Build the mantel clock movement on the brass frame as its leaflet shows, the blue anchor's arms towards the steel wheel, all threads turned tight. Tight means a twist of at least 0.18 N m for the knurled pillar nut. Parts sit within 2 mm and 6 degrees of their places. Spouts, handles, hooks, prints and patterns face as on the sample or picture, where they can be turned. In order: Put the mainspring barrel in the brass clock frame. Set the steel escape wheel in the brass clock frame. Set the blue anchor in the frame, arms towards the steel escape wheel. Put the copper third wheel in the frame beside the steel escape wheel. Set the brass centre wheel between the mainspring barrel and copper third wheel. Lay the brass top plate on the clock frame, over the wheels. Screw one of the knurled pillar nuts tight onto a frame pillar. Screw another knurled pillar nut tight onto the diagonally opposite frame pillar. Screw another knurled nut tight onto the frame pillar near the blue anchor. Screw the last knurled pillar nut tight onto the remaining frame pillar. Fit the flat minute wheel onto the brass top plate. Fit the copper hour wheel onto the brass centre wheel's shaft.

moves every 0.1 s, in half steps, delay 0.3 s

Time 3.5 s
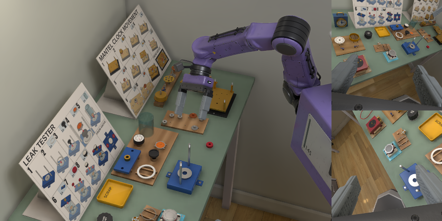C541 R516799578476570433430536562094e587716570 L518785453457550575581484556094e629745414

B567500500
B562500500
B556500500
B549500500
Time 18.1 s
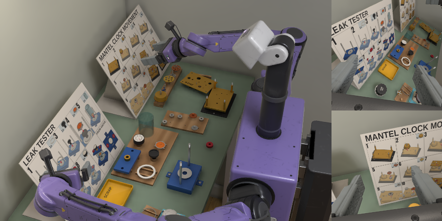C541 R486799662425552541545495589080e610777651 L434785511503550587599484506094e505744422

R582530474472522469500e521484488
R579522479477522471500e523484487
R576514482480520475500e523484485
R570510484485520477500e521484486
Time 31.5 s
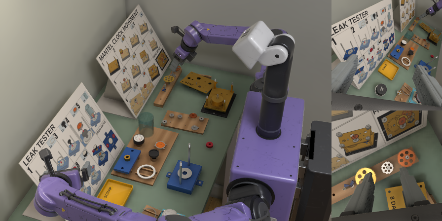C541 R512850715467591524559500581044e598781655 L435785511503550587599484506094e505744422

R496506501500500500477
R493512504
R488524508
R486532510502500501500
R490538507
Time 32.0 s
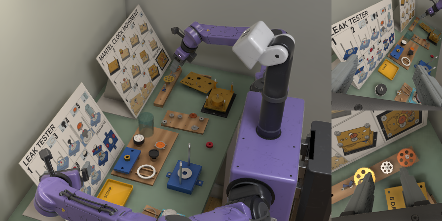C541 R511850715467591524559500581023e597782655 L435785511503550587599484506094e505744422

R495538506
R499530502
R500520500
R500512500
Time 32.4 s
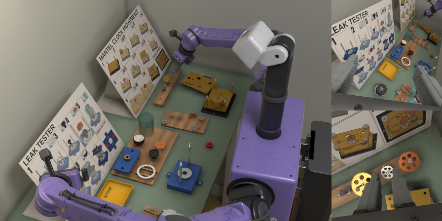C541 R509856716466591525559500581021e594783656 L434785511503550587599484506094e505744422

hold
hold
R500500500500500500479
hold
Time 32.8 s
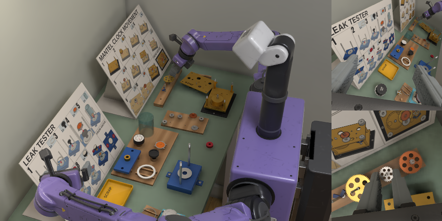C541 R509859716466591525559500581021e593784656 L435785511503550587599484506094e505744422

hold
hold
R500498500
R500492500
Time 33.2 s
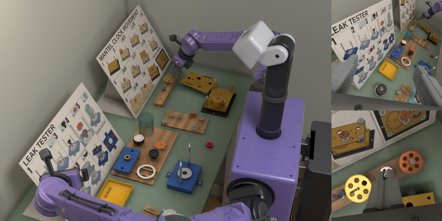C541 R509860716466591525559500581003e593784656 L435785511503550587599484506094e505744422

R500484500
R499474498
R501464498
R500452500
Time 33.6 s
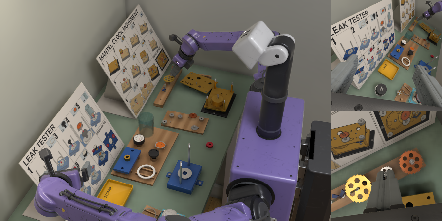C541 R509859716466591525559500581003e593784656 L434785511503550587599484506094e505744422

R500444500
R500448500
R500462500
R500480500
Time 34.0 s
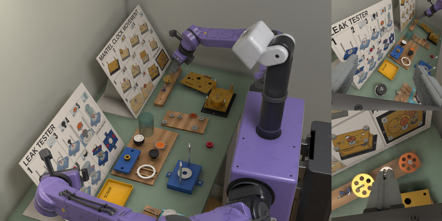C541 R509853716466591525559500581003e595783656 L435785511503550587599484506094e505744422

hold
hold
hold
R500488500
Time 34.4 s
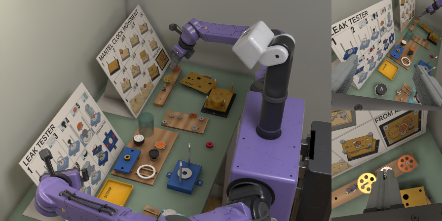C541 R509847716466591525559500581003e596782655 L435785511503550587599484506094e505744422

R501472498
R508448493500502500500
R519430488500506500500e529482492
R544428473500516500500e552472485 Le499502498
R565438458500524500500
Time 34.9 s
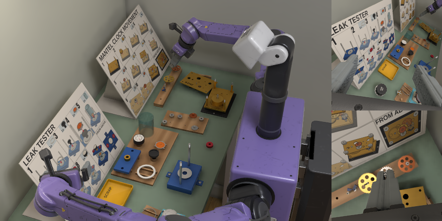C541 R509844716466591525559500581003e597781655 L434785511503550587599484506094e505744422

R592462442499532498500
R606478434498538501500
R614494427498540501500
R616500427498542501500e599466432
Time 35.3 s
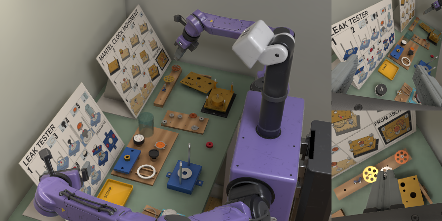C541 R515834713468590528565500576003e604778653 L434785511503550587599484506094e505744422

R618502424498542499500e593466425
R616502425498542499500e582468422
R608516429499540498500
R596534437499536498500
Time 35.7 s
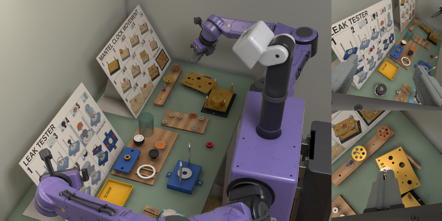C541 R533831701474590535580500560003e622773644 L435785511503550587599484506094e505745422

R572560454498526499500
R547582470498518499500
R523594485
R510594493e490512515
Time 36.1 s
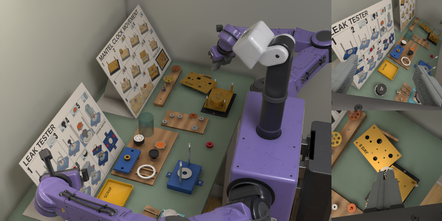C541 R552833690483590540592500539003e635768631 L435785511503550587599484506094e505745422

R503576497
R501554498
R499528498
hold
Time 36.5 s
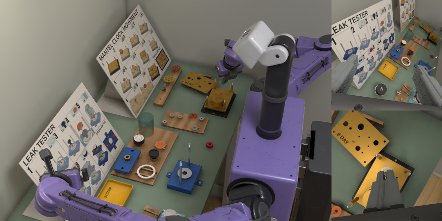C541 R558849686487591540595500532003e636770630 L435785511503550587599484506094e505745422

R500502500
hold
hold
R500504500501500502500
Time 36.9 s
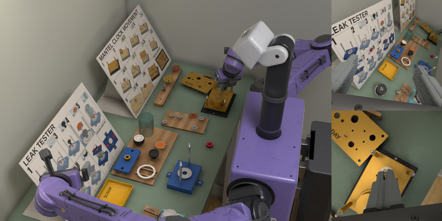C541 R558854686487591540595500532003e635771631 L435785511503550587599484506094e505745422

R500508500
R502512499
R502512499
R500512500
R500510500
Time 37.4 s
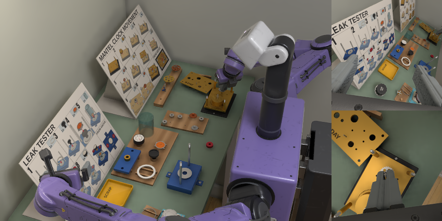C541 R558855686486591540595500532003e636772631 L435785511503550587599484506094e505745422

hold
hold
hold
R500502500500500500510
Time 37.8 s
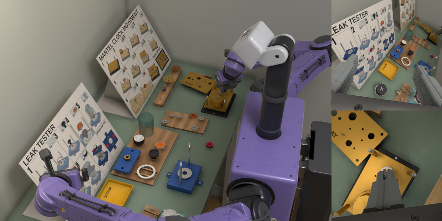C541 R558857686486591540595500532003e635772632 L435785511503550587599484506094e505745422

hold
hold
hold
R500492500
R500480500
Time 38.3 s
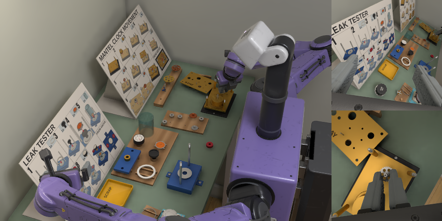C541 R558857686486591540595500532013e635772632 L435785511503550587599484506094e505745422

R498458501
R496432499
R482414501
R459410503e490482509
R426428505502498501531e467490537
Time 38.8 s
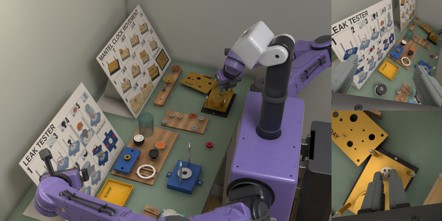C541 R558855686486591540595500532013e636772631 L435785511503550587599484506094e505745422

R396454507504498501500
R374478512507500502500
R364494512507500502500
R362500511507500502500
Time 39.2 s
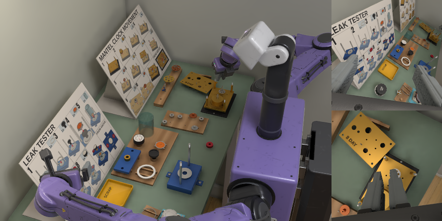C541 R553840686486590541595500532021e635769632 L435785511502550587599484506094e505745422

R361502509507500502500
R363504509507500502500
R367510509507498502500
R388526508507498502500
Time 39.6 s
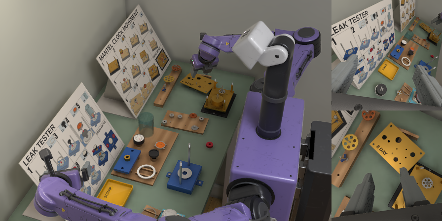C541 R528838688485589544595500533044e615775648 L434785511502550587599484506094e505745422

R416550506
R449560504
R476556503
R494538502
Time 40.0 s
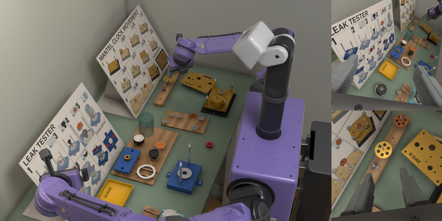C541 R508840689484587546594500533044e600780655 L434785511502550587599484506094e505745422

hold
hold
hold
hold
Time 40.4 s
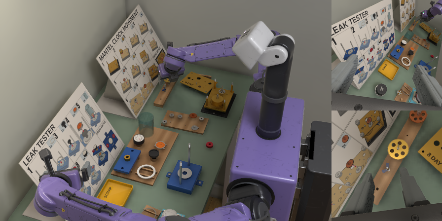C541 R501849690484587547594500533044e592783656 L434785511503550587599484506094e505745422

R499506504500500500477
R496514509
R494526516
R493534521
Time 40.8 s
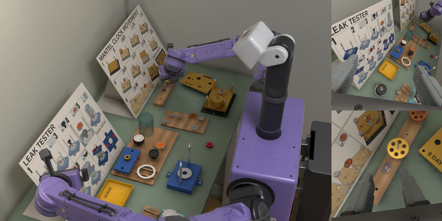C541 R502850689483586547594500533044e592783656 L434785511503550587599484506094e505745422

R494538516
R497536511
R499530502
R500520500
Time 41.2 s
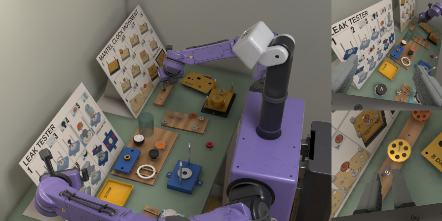C541 R501854692484587547594500533021e591784656 L435785511503550587599484506094e505745422

hold
hold
R500502500
R500502500500500500479
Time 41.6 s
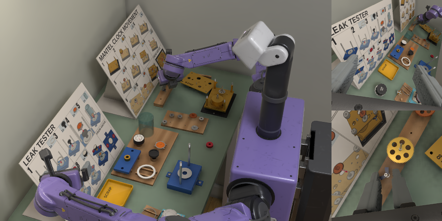C541 R500859693483586547594500533021e589785657 L435785511503550587599484506094e505745422

hold
hold
hold
R502498499
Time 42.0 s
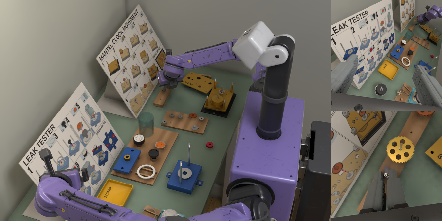C541 R500859693483586547594500533004e589785657 L435785511503550587599484506094e505745422

R502494499
R500486500
R500474500
R500464500
R500450500
R500444500
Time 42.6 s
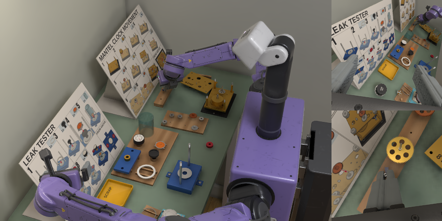C541 R500859693483586547594500533003e589785657 L434785511503550587599484506094e505745422

R500448500
R500462500
R500480500
hold
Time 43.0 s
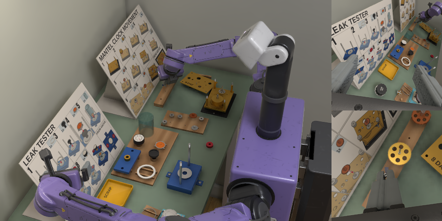C541 R500851693483586548594500533003e591784656 L435785511503550587599484506094e505745422

hold
hold
R500488500
R502472499
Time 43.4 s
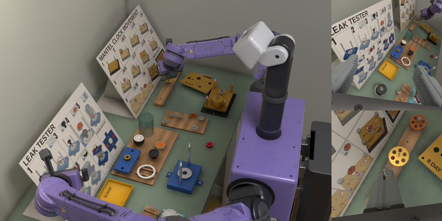C541 R501846693483586547594500533003e592783656 L435785511503550587599484506094e505745422

R512446497
R527428494
R558428492e562474484
R590442486e588462472
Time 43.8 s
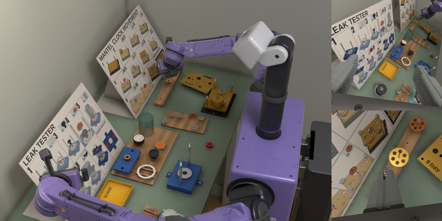C541 R501844693483586548594500533003e592783656 L434785511503550587599484506094e505745422

R616466483500502500500
R630484481
R636494479
R639498478
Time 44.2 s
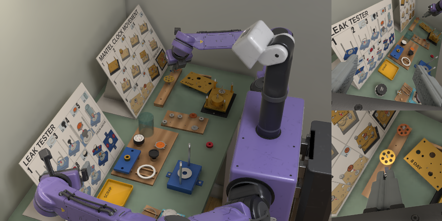C541 R513832691483586548594500533003e606777653 L434785511503550587599484506094e505744422

R639500476e617472408
R639502478e608476398
R635510477e599478390
R625522480
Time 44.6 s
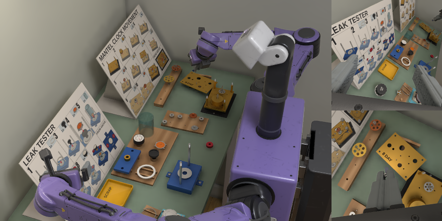C541 R534831688483586548594500533003e621773644 L434785511503550587599484506094e505745422

R601548483
R572572490
R540590495498500501500
R518594499
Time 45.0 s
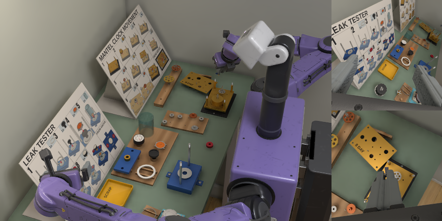C541 R556833685483586548595500533003e639770626 L435785511503550587599484506094e505744422

R506578498
R501556498
R501530498
hold
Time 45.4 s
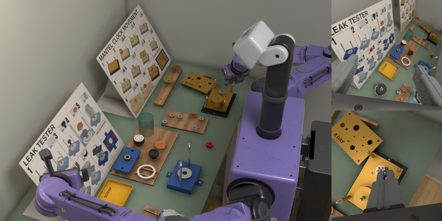C541 R563849684483586547594501533003e643774621 L435785511503550587599484506094e505744422

hold
R500500500
hold
hold
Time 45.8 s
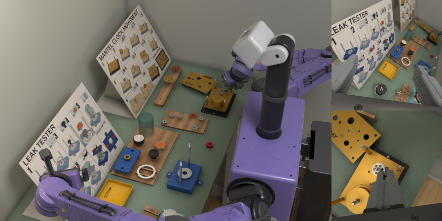C541 R563853684483586547595501533003e643775622 L435785511503550587599484506094e505744422

R500506500
R500514500
R500518500e496498507
R501516502
R501514502
R500512500
hold
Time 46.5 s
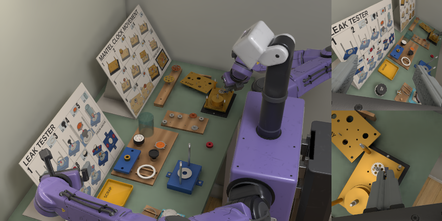C541 R563855684483586547595501533003e642775623 L435785511503550587599484506094e505744422

hold
hold
R500502500500500500510
hold
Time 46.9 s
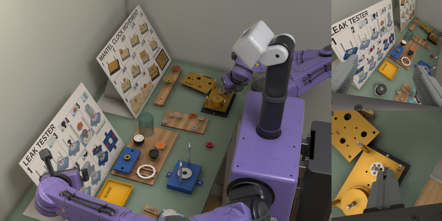C541 R563857684483586547594501533003e642775624 L435785511503550587599484506094e505744422

hold
hold
R500494500
R500482500
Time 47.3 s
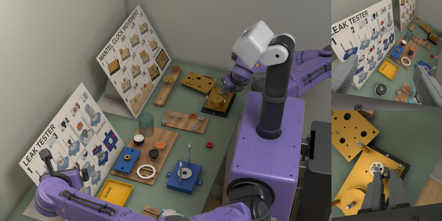C541 R563857684483586548595501533013e642776624 L435785511503550587599484506094e505744422

R500462500
R499434502
R488416510500502500500
R471410523
R448426542500502500537
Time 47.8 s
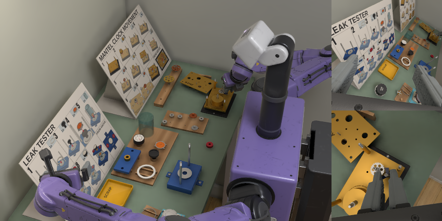C541 R563855684483586548595501533013e642775623 L435785511503550587599484506094e505744422

R425452564500504500500
R406476579e420510598
R398492586500506500500e405514603
R396498586502506499500e400514594
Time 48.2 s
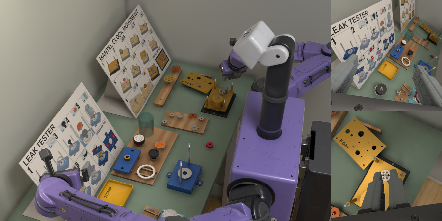C541 R558839688484586548595501532040e639773628 L435785511502550587599484506094e505744422

R396500586502506499500
R396500586
R396502586502504499500
R398506586502504499500
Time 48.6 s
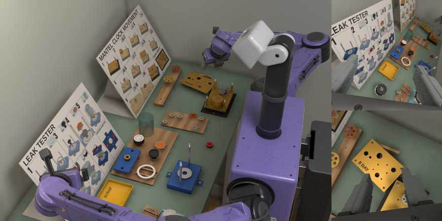C541 R543838701485587548596500529050e627774640 L434785511502550587599484506094e505744422

R401512583502506501500
R416526570
R438546551502504501500
R464556533
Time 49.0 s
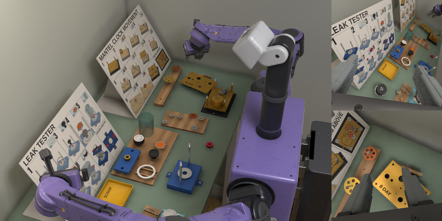C541 R525838715487587548596500526050e607779652 L435785511502550587599484506094e505745422

R484552517
R496538507
hold
hold
